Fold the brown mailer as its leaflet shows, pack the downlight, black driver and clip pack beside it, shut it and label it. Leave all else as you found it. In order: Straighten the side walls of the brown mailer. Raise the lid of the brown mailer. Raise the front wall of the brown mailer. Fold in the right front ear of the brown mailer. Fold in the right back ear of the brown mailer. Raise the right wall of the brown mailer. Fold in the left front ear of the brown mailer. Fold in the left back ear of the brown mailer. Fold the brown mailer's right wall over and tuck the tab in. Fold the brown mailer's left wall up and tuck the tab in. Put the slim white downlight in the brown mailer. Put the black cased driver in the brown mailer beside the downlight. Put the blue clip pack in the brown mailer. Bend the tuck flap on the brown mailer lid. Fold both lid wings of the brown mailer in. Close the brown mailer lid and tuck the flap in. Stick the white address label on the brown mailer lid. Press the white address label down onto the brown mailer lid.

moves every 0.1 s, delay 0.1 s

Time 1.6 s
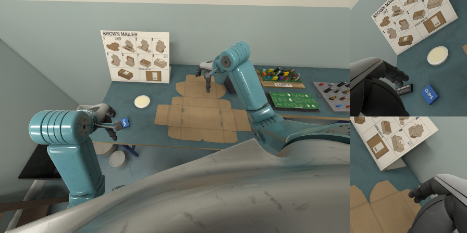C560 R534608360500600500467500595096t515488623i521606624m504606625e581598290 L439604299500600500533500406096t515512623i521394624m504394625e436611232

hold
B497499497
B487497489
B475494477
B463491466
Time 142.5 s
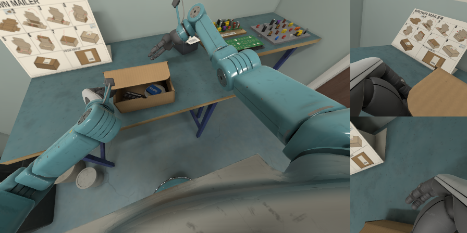C560 R473580374424522439469570564069t515505624i521589626m504589625e542559319 L439585325515554583598500482001t516464625i521447626m504450624e402590245

R500513495
R502511496
R503509497
hold
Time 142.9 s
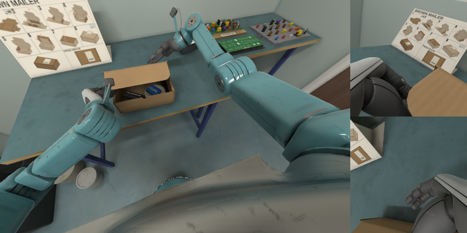C560 R472585372424522438468570564069t515505624i521589626m504589625e542564317 L438585325515554583598500482000t516464625i522447626m504450624e402590245

hold
hold
hold
R505501494500504500500 Lt499494499i499506498
R511502487500509500500 Lt499498499i500502499
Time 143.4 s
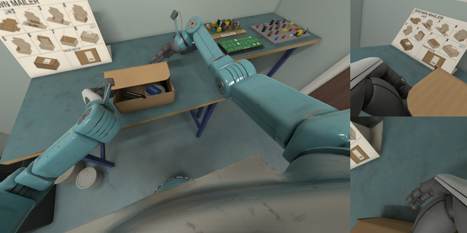C560 R473587371424522438469570564069t515505624i521589626m504589625e543565317 L438585325515554583598500482000t516464625i522447626m504450624e402590245

R515503483500511500500 L501500499500501500500t500501500i500499500m500499500
R514501484500510500500 L501500499500502500500i500499500m500498500
R511501486500509500500 L500500498501502501500t500502500i500498500m500497500
R507500491500506501500 L500500495501505502500t500502500i500498500m500497500
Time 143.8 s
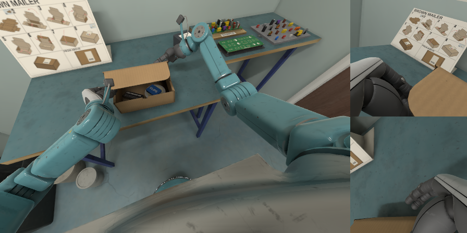C560 R477588366417523450478570568069t515505624i521589626m504589625e552582309 L439585325516554582598500481003t516465625i522445627m504449624e402590244

R503500496t499500500 L500500492502510503500t500505500i500493500m500494500
Rt498500500 L498497488504518505500t500509500i500488499m500488501
L496494484506525508500t500512500i499486499m500484501e456476459
Rt497500500 L493489485507529509500t500508500
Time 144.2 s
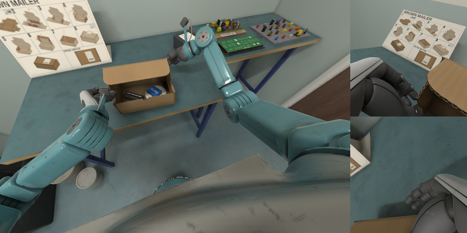C560 R479588364414522455482570569069t517505625i521589626m504589625e555586306 L439585321526553581594506467014t515470625i522439626m504442624e394588237

L490485488506531509500t500503500i500495500
L488482491506532510500i500499500
Rt497500499 L488480493507532510500m500499500
L494476496507531509500
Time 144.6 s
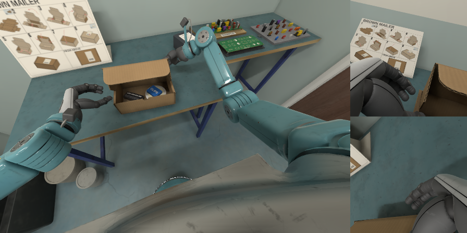C560 R479588364414522454481570569069t516505625i521589626m504589625e555586306 L436579316551551569569522432032t515477625i521430626m504430625e376571217

Rt496501499 L502470500506530508500
L516464507506524507500e492469512
Rt496501500 L532462513507516506500e499483532
L548472514508504505500e509511547
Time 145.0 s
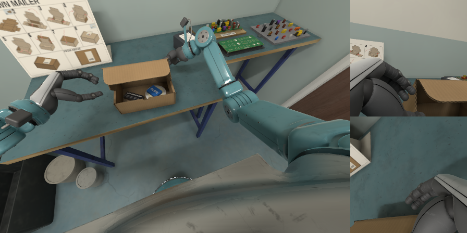C560 R479588364414522454481570569069t516505624i521589626m504589625e555586306 L438567315569554548533536413032t515477625i521430626m504430625e369554213

L557486511511491505500e524541557
Rt496501500 L559498507514480504500e544564563
L557504504517474502500e566574561
R500501499500500500500 L552512501518472501500e581573547
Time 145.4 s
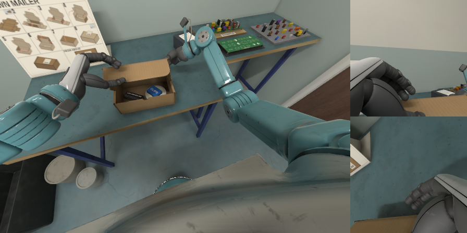C560 R479588364414522454481570569069t516505624i521589626m504589625e555586306 L460561320561551561536551422032t515477625i521430626m504430625e379568236

Rt495501500 L547520498518472502500e587564529
L540522496516475503500e577547515
L532518495514480502500e562530507
R500500500 L520511497509487501500e538515503
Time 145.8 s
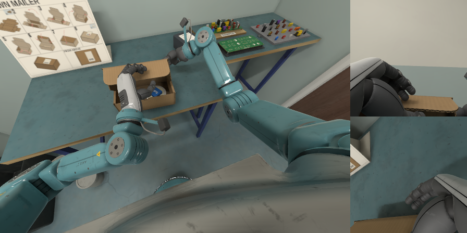C560 R479588364414522454482571568069t515504624i521589626m504589625e555586306 L479567321530533589558568455032t515477625i521430626m504429625e412593250

Rt496502500
L501501500
hold
hold
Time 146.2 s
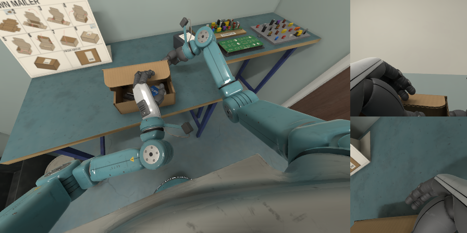C560 R479588364414522454481571568069t514505624i521589626m504589625e555586306 L484569320519526595562571468032t515477625i521430626m504429625e422597251

Lm500501500
Rt497502500
Rt498502500 L499500501
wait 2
R503501496500501500500 L500508500501501499500
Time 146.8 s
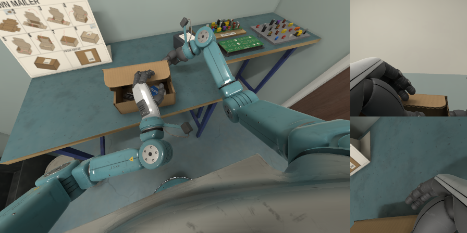C560 R479588364414522454481571568068t514505624i521589626m504589625e555586306 L483569320519526595562571468032t515477625i521430626m504430625e422597250

R505502493501502500500 L500516500501502498500
R504502494t498500500 L500520502501502495500
R502501497502499499500 L500520505501501493500
R501501498504498499500t496498500 L499521507501500495500e500503496
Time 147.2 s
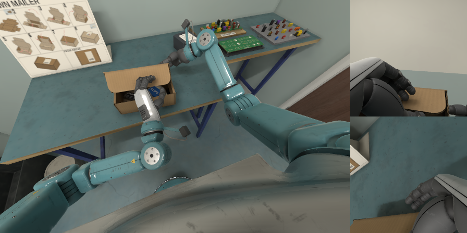C560 R480588362413522456483570569066t516508625i521589626m504589625e557588305 L483575321522524595565569468032t515477625i521430626m504429625e421599248

R500501498506497499500t496497500 L498521508501500497500e499501498
R500502498507497498500 L497520509m500501500
R500502498508496497500t496497500 L497519509m500501500
R500503498510496497500 L498517505
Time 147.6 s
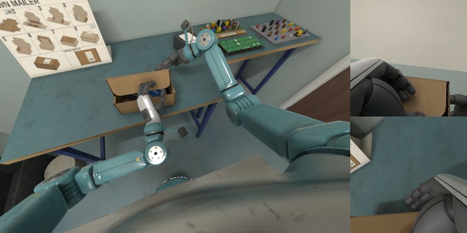C560 R481589361415528455482565574067t516507625i521589626m504589625e557588304 L482584324523521595568567469031t515477625i521430626m504431625e421600246

R499503497510496498500t496497499 L499514501m500499500
R499503497510496497500 L500511498
R499503497509496497500 L500508497m500497501
R499503496510496497500 L501508496t498502500
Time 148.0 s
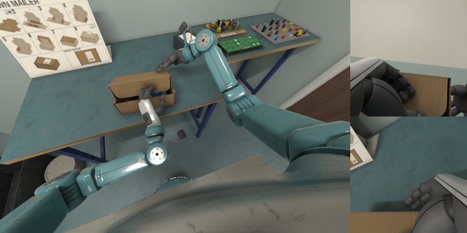C560 R481590360419538455480555581068t517506625i521589626m504589625e558589304 L482589324523522595568567469029t516475625i521430625m504432624e421601244

R499504495511497497500t494498499 L501505495m500496501
R499505495514496496500t493498499 L501502495
R498507494516496495500t492498499 L501499496m500495501
R498508493518496494500t491497499 L499496493i500499500e497499500
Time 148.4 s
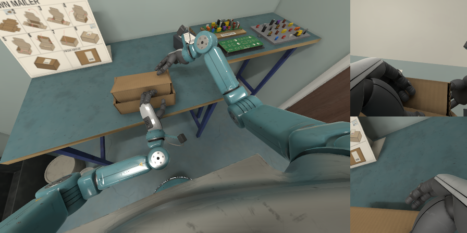C560 R481591359424549458478541588068t519506624i521589626m504589625e560589303 L483591322523522595568567468030t515477625i521430625m504432624e421602242

R498509493518496494500t490497499 L496494489m500495502
R498509494516497494500t489497500 L491493488m499494502
R499506495513498496500t490497500 L488494488m500498501
R500504497508499498500t492499500 L491496491m500502500
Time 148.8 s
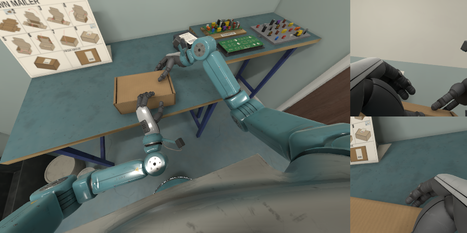C560 R480593358430564468477522595070t515504624i521589626m504589625e563591301 L480589317523522595568566468033t515477625i521429625m504427626e419602241

hold
Rt491499499 Lm500502499
hold
R499505499t495501499i500499499m500497500
R498499501t498507500i500494500m500492500
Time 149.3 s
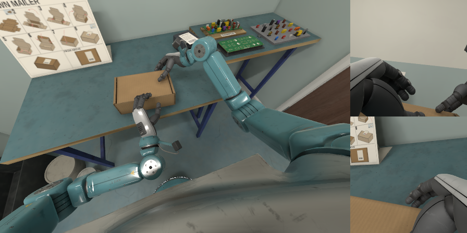C560 R481593358430565470476519595069t516504624i521589626m504589625e564592301 L479589315523522595568567468032t515477625i521429625m504429625e416602239

R498491504t499513500i500489500m500488500
R500477507504503498500i500488500m500488500
R503467508508506495500t501511500i500488500m500488500
R506472510515511489500t500510500i500489500m500490500
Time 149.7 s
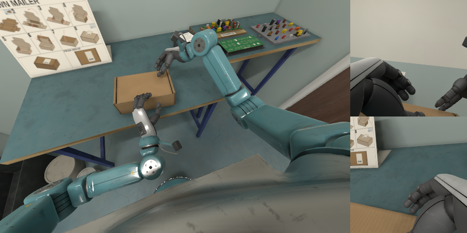C560 R480587359432568474479516596046t515516624i521577626m504576625e563590303 L479589315523522595568567468032t515477625i521429625m504429625e416602239

R509484515521516483500t500509500i500495500m500495500
R513491522524518480500t500498500m500499500
R517494529525518478500t500502499i500496499m500497499
R523497538525516476500t500501500i500497500m500498500
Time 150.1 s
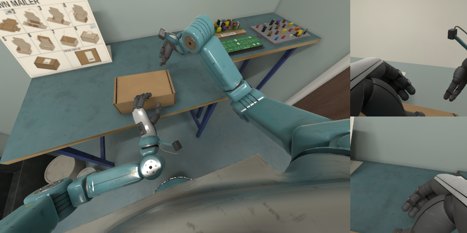C560 R486581368449586511502489599033t515522624i521570626m504569625e562585307 L479589315523522595568567468032t515477625i521429625m504429625e416602239

R528500546524514475500i500499500m500499500e503485510
R533503550522511476500t500506500i500498500m500499500e508486509
R536505552521507478500t500501500i501500500m499500500e512490506
R539508551520502481500t500502500i500498500m500499500e517494502
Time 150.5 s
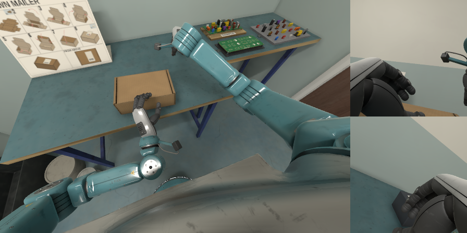C560 R499581389486587547509454588026t515526624i521567625m504567625e563579311 L479589315523522595568567468032t515477625i521429625m504429625e416602239

R541510550520498483500i500501500m500500501e521496499
R544514549521494485500e526498496
R543516545522490487500i500501500
R532516531518489491500m500500499
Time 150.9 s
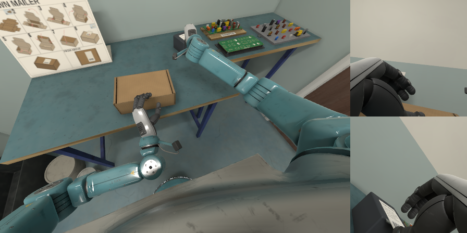C560 R518585411503570571492429570026t515527624i521567625m504567626e571577311 L479589315523522595568567468032t515477625i521429625m504429625e416602239

R519513516513490495500
R513510510511491497500
R512510510511492497500
R511511509511492497500e496509495
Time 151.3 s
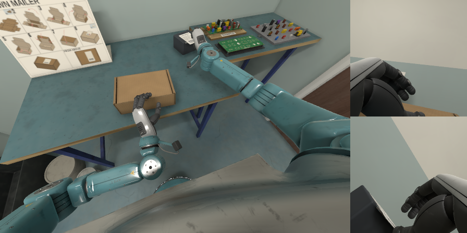C560 R526589419497555584477418553026t515527624i521567625m504567625e577580308 L479589315523522595568567468032t515477625i521429625m504429625e416602239

R507509506507494497500e497504497
R504504502
R500501500
R500500500500500500500
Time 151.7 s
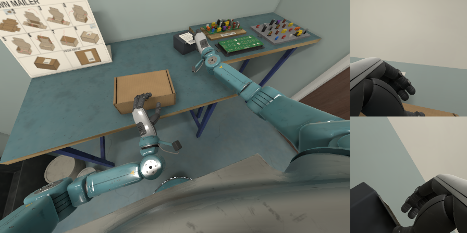C560 R528592421493548587471415544026t515527624i521567625m504567625e575582307 L479589315523522595568567468032t515477625i521429625m504429625e416602239

hold
Rt500501500i500499500
R498500503t500505500i500495500m500496500
R495501507
R493502509t500505500i500495500m500496500
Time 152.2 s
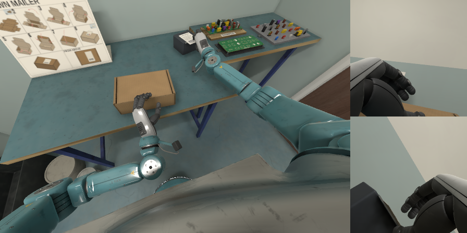C560 R528592422493548587471415544024t515528624i521566625m504567625e575582307 L479589315523522595568567468032t515477625i521429625m504429625e416602239

R493502509t500504500i500495500m500496500
R495502507t500504500i500495500m500496500
R497501505t500504500i500495500m500496500
Rt499504500i500495500m500496500
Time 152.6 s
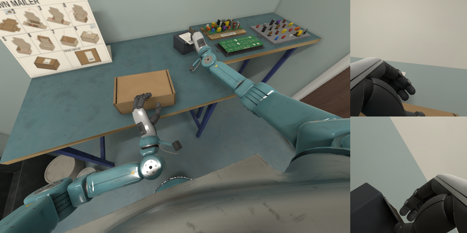C560 R526593425493548587471415544012t516533624i521560625m504561625e569580309 L479589315523522595568567468032t515477625i521429625m504429625e416602239

Rt499504500i500495500m500496500
Rt500504500i500494500m500496500
Rt500505500i500499500m500496500
Rt500500499m500496500
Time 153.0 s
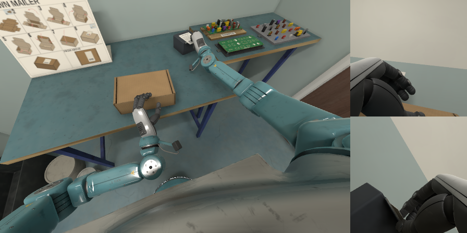C560 R525593426493548587471415544003t515537625i521555626m504556625e569580310 L479589315523522595568567468032t515477625i521429625m504429625e416602239

Rm500495500
Rt500504499i500494499m500500499
Rt501510498i499491497m500500499
Rt501516496i499488496m500499499
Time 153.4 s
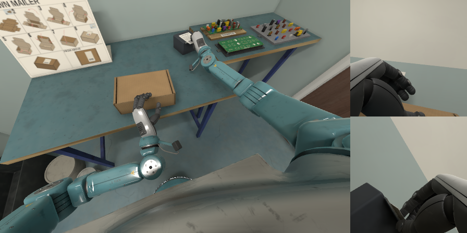C560 R525593426493548587471415544001t515537624i521555626m504552625e569580310 L479589315523522595568567468032t515477625i521429625m504429625e416602239

Ri499488495m500498499
Ri499487495
Rt501511496
R500500501
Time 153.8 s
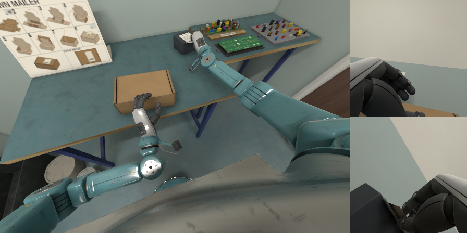C560 R525592426493548588471415544000t515542624i522555626m504553624e569580310 L479589316523522595568567468032t515477625i521429625m504429625e416602239

R500497501
R500494500
R500490499
R501485499
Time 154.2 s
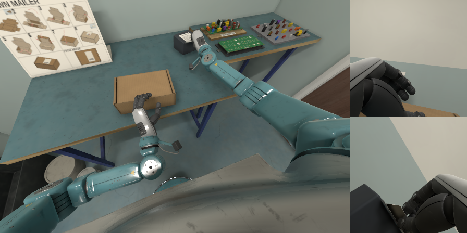C560 R525591426493548587471415544000t515542624i522554626m504553624e569580310 L479589315523522595568567468032t515477625i521429625m504429625e416602239

R501479498
R501471499t502511496i499491496m500496498
R501464499
R501463499
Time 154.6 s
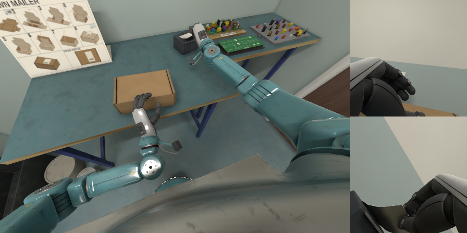C560 R526584426493548587471415544000t515542624i521552625m504554625e572578310 L479589315523522595568567468032t515477625i521429625m504429625e416602239

R501468499
R500480499
R500492500
R500499500
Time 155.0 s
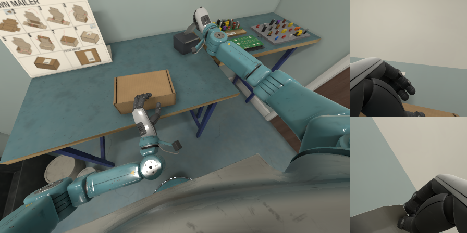C560 R526570425493548587471415544000t515542624i521552625m504554625e578571313 L479589315523522595568567468032t515477625i521429625m504429625e416602239

hold
hold
Ri499492497m501495497 Le503504494
Le508511483
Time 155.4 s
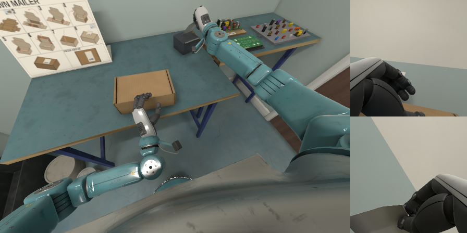C560 R526569425493548587471415544000t515542624i521552625m504554625e578571313 L479589315523522595568567468032t515477625i521429625m504429625e416602239

Le512515475
Le515515472
Le517513472
Le516511475
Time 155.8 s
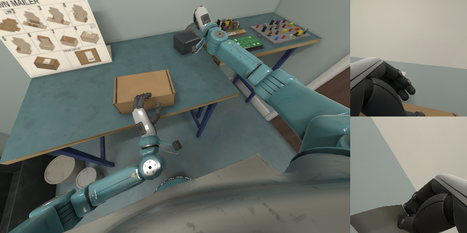C560 R526569425493548587471415544000t515542624i521552626m504553624e578571313 L479589315523522595568567468032t515477625i521429625m504429625e420607230

R500500500
hold
hold
hold
